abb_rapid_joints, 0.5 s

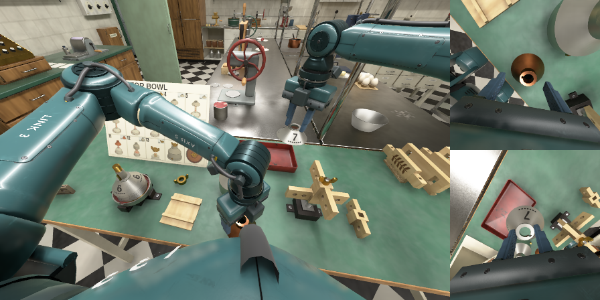R joints 111 27 -104 79 109 -90 88, 526 -138 1089, 0 -1 -100, -62 -78 1, 37. L joints 97 14 -104 122 -90 75 -28, 282 -3 952, -1 -1 -100, 70 -72 0, 80. Torso joints 423. Base. Camera 111 12 1355, 71 11 -69, 15 -99 0
T_ROB_R: MoveAbsJ [110.8,27.0,-104.4,79.1,108.9,-89.7,88.0], vmax, fine, tool0;
T_ROB_R: g_MoveTo 36.5;
T_ROB_L: MoveAbsJ [97.2,13.6,-103.7,122.1,-89.8,75.3,-28.3], vmax, fine, tool0;
T_ROB_L: g_MoveTo 79.5;
Set_torso [422.9];
Set_base [0.0,0.0,0.0];

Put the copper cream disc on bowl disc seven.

T_ROB_R: MoveAbsJ [110.7,27.1,-104.5,79.1,108.8,-89.5,88.0], vmax, fine, tool0;
T_ROB_R: g_MoveTo 27.0;
T_ROB_L: MoveAbsJ [96.4,13.1,-105.5,121.0,-91.3,73.8,-28.7], vmax, fine, tool0;
T_ROB_L: g_MoveTo 39.5;
Set_torso [424.1];
Set_base [0.1,0.2,0.0];
